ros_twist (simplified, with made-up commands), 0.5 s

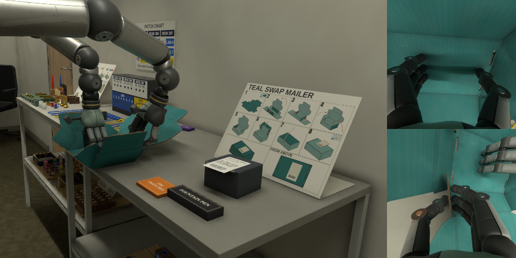R 618 -117 65, -27 26 -93, -21 92 32, 3, tips 0 -13 145, 23 8 147, 0 7 147, -23 8 147. L 517 38 19, 1 -1 -100, 0 100 -1, 99, tips 0 59 145, 23 -58 146, 0 -57 147, -23 -57 146. Base. Camera 82 -1060 367, 61 76 -22, 78 -62 4

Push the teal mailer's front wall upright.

right_twist: {linear: {x: -0.019, y: 0.011, z: 0.004}, angular: {x: -0.22, y: -0.26, z: -0.22}}
right_gripper: {position: 0.000}
right_thumb: {thumb_x: 0.000, thumb_y: 0.054, thumb_z: -0.035}
right_index: {index_x: 0.000, index_y: -0.028, index_z: -0.017}
right_middle: {middle_x: 0.000, middle_y: -0.029, middle_z: -0.017}
right_ring: {ring_x: 0.000, ring_y: -0.029, ring_z: -0.017}
left_twist: {linear: {x: 0.000, y: 0.001, z: 0.000}, angular: {x: 0.00, y: 0.00, z: 0.00}}
left_gripper: {position: 0.084}
left_thumb: {thumb_x: 0.000, thumb_y: 0.000, thumb_z: 0.000}
left_index: {index_x: 0.000, index_y: 0.000, index_z: 0.000}
left_middle: {middle_x: 0.000, middle_y: 0.000, middle_z: 0.000}
left_ring: {ring_x: 0.000, ring_y: 0.000, ring_z: 0.000}
cmd_vel: {linear: {x: 0.000, y: 0.000}, angular: {z: 0.000}}
